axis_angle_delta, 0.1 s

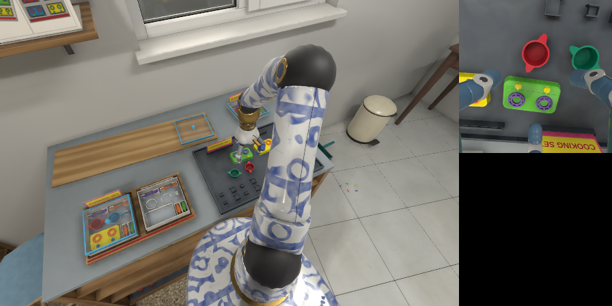R 461 -181 82, -3 0 -100, 42 91 -1, 82, tips 0 -49 147, 42 24 147, -42 24 147. Base. Camera 7 117 781, 55 -27 -79, -44 -90 0

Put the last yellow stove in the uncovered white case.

position: 1.7 -6.2 0.0; rotation: -0.01 -0.11 0.99 12.5; gripper: 8.2; thumb: 0.0 0.0 0.0; index: 0.0 0.0 0.0; middle: 0.1 0.0 0.0
base: 0.0 0.0 0.0
